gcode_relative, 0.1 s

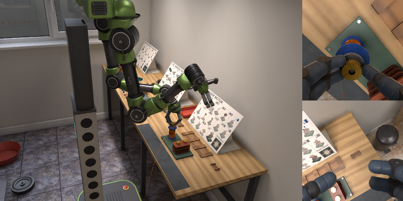R 503 -335 453, 47 -15 -87, -41 -91 -7, 38, tips 0 -28 129, 12 27 131, -12 27 131. L 454 -16 144, -1 0 -100, 68 -73 -1, 22, tips 0 21 145, 12 -18 147, -12 -18 147. Base. Camera -198 -1322 1074, 31 83 -47, 94 -34 3

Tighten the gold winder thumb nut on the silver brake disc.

T1 G91 G1 X0.0 Y0.0 Z0.0 A0.0 B0.0 C0.0 S38.0
T2 G91 G1 X-0.3 Y0.7 Z-0.7 A-0.1 B0.2 C-8.0 S2.8
T2 M100 (thumb) 0.0 -5.0 -1.8
T2 M100 (index) 0.0 3.7 -0.7
T2 M100 (middle) 0.0 4.2 -0.7
